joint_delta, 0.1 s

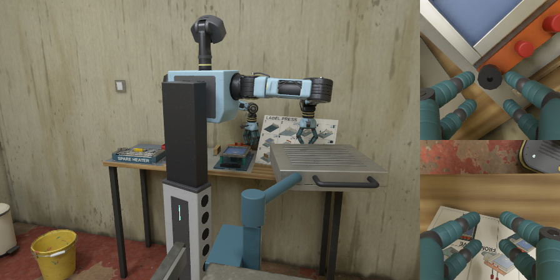R joints 84 83 -98 112 -96 77 100, 406 -380 1030, 0 0 -100, -35 94 0, 21, tips 19 -18 131, 19 18 131, -19 18 131, -19 -18 131. L joints 73 3 -94 51 -100 75 119, 544 12 948, 0 0 -100, 37 93 0, 32, tips 19 24 131, 19 -25 131, -19 -24 131, -19 24 131. Torso joints 845. Base. Camera -1067 -850 1426, 78 58 -25, 59 -81 -2

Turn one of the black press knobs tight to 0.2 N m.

R500500500500500500500499t500501500i500500500m500500500r500501500 L495521514518489507842501t500500500m500500500r500500500 B500500500
